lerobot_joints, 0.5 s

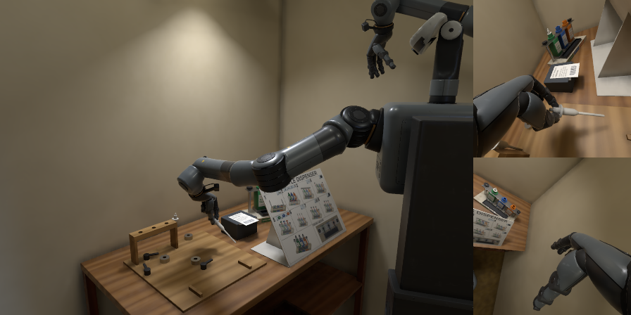R joints 143 30 -81 63 -69 104 -149, 387 117 691, -7 -39 -92, 89 39 -23, 96, tips 17 -13 122, 29 106 123, 6 107 125, -18 107 121. L joints -51 48 49 81 104 -67 -53, 131 699 136, 1 -19 -98, -99 -10 1, 0, tips 16 -34 123, 24 -56 125, 6 -45 63, -13 -42 57. Torso joints 791. Base. Camera -967 267 653, 93 29 -23, 29 -96 -1
{"right_j1.pos": 143.0, "right_j2.pos": 30.5, "right_j3.pos": -80.7, "right_j4.pos": 62.5, "right_j5.pos": -68.9, "right_j6.pos": 104.4, "right_j7.pos": -148.8, "right_grip.pos": 100, "right_thumb_x.pos": 16.8, "right_thumb_y.pos": -12.8, "right_thumb_z.pos": 121.9, "right_index_x.pos": 29.1, "right_index_y.pos": 106.0, "right_index_z.pos": 123.5, "right_middle_x.pos": 5.6, "right_middle_y.pos": 107.0, "right_middle_z.pos": 124.6, "right_ring_x.pos": -18.0, "right_ring_y.pos": 106.8, "right_ring_z.pos": 121.1, "left_j1.pos": -50.6, "left_j2.pos": 48.0, "left_j3.pos": 48.6, "left_j4.pos": 81.0, "left_j5.pos": 104.4, "left_j6.pos": -66.9, "left_j7.pos": -52.6, "left_grip.pos": 0, "left_thumb_x.pos": 16.1, "left_thumb_y.pos": -34.3, "left_thumb_z.pos": 123.0, "left_index_x.pos": 24.3, "left_index_y.pos": -55.8, "left_index_z.pos": 124.7, "left_middle_x.pos": 5.6, "left_middle_y.pos": -45.2, "left_middle_z.pos": 63.1, "left_ring_x.pos": -13.5, "left_ring_y.pos": -42.1, "left_ring_z.pos": 57.0, "t1.pos": 791.3, "forward.pos": 0.0, "left.pos": 0.0, "turn_left.pos": 0.0}

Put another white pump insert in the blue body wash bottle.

{"right_j1.pos": 143.0, "right_j2.pos": 30.5, "right_j3.pos": -80.7, "right_j4.pos": 62.5, "right_j5.pos": -68.9, "right_j6.pos": 104.4, "right_j7.pos": -148.7, "right_grip.pos": 100, "right_thumb_x.pos": 16.8, "right_thumb_y.pos": -12.7, "right_thumb_z.pos": 121.9, "right_index_x.pos": 29.1, "right_index_y.pos": 105.9, "right_index_z.pos": 123.5, "right_middle_x.pos": 5.6, "right_middle_y.pos": 107.0, "right_middle_z.pos": 124.6, "right_ring_x.pos": -18.0, "right_ring_y.pos": 106.8, "right_ring_z.pos": 121.1, "left_j1.pos": -46.2, "left_j2.pos": 53.4, "left_j3.pos": 47.0, "left_j4.pos": 86.5, "left_j5.pos": 103.5, "left_j6.pos": -67.5, "left_j7.pos": -61.4, "left_grip.pos": 1, "left_thumb_x.pos": 18.9, "left_thumb_y.pos": -44.0, "left_thumb_z.pos": 120.1, "left_index_x.pos": 23.3, "left_index_y.pos": -46.8, "left_index_z.pos": 121.4, "left_middle_x.pos": 5.6, "left_middle_y.pos": -45.2, "left_middle_z.pos": 63.0, "left_ring_x.pos": -13.3, "left_ring_y.pos": -41.3, "left_ring_z.pos": 57.8, "t1.pos": 791.3, "forward.pos": 0.0, "left.pos": 0.0, "turn_left.pos": 0.0}
